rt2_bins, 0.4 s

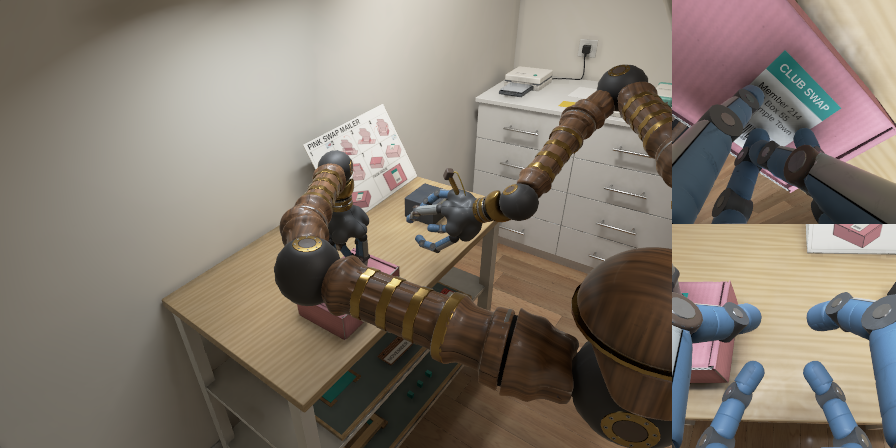R 661 -212 965, 87 3 -50, -33 -71 -62, 60, tips 0 -40 178, 39 0 179, 0 40 178, -40 0 179. L 759 -19 901, -5 1 -100, 100 3 -5, 0, tips 0 -28 160, 33 -6 190, -1 -36 190, -32 -4 189. Base. Camera 57 703 1683, 60 -59 -54, -74 -67 -10

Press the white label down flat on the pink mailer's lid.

0 129 128 128 128 128 128 177 128 128 128 128 128 128 128 128 128 128 128 128 119 128 139 128 128 128 255 128 127 127 128 128 128 128 127 128 128 128 128 128 128 128
